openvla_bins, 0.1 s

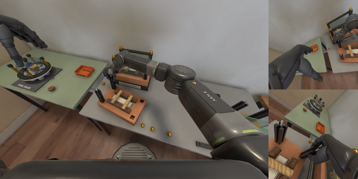R -167 -78 677, -3 61 79, -90 -36 24, 21, tips 14 27 125, 21 63 126, 4 63 125, -12 56 121, -28 57 109. L -357 -127 325, 0 62 78, 0 78 -62, 96, tips 15 12 123, 21 -106 124, 4 -106 125, -13 -107 122, -28 -104 102. Base. Head 0 51. Camera 650, 0 -62 -79

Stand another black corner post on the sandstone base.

128 128 128 128 128 128 61 128 127 128 128 129 128 128 129 128 128 129 128 128 129 128 128 128 128 128 128 128 255 128 128 128 128 128 128 128 128 128 128 128 128 128 128 128 128 128 128 128 128
